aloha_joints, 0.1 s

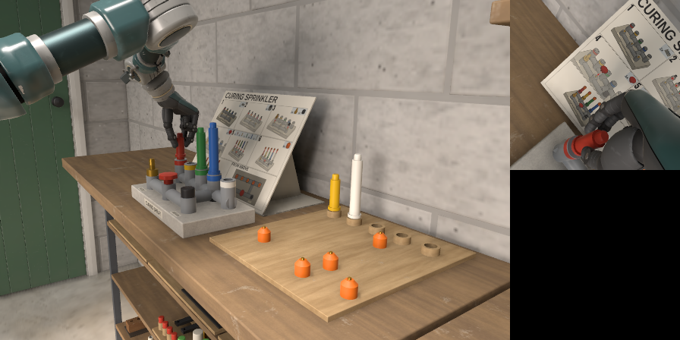R joints -27 120 12 88 -100 60 -105, 538 -533 143, -2 -1 -100, 57 -82 0, 14, tips 15 34 124, 24 63 125, 6 63 125, -10 42 58, -22 41 53. Torso joints 626. Base. Camera -563 -398 322, 93 -29 -23, -30 -95 0
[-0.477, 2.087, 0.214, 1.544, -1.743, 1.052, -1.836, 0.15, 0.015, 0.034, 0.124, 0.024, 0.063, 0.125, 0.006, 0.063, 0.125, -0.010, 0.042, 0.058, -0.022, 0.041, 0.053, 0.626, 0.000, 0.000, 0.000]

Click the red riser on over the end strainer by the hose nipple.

[-0.485, 2.087, 0.215, 1.543, -1.745, 1.047, -1.831, 0.00, 0.018, 0.059, 0.113, 0.022, 0.050, 0.121, 0.006, 0.049, 0.119, -0.010, 0.043, 0.057, -0.022, 0.041, 0.052, 0.626, 0.000, 0.000, 0.000]
